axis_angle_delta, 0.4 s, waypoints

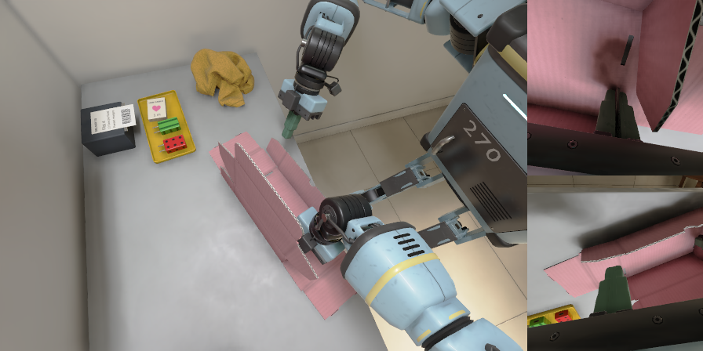R 419 -273 115, 36 29 -88, -25 94 21, 0. L 481 0 18, 26 7 -96, -27 96 0, 3. Base. Camera 629 43 646, -18 -38 -91, -94 34 5

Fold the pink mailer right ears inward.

right position: -1.7 -2.5 -6.3; rotation: 0.93 -0.32 -0.17 2.9
left position: 0.0 0.0 -0.8; rotation: -0.41 0.90 -0.12 0.4; gripper: 0.3
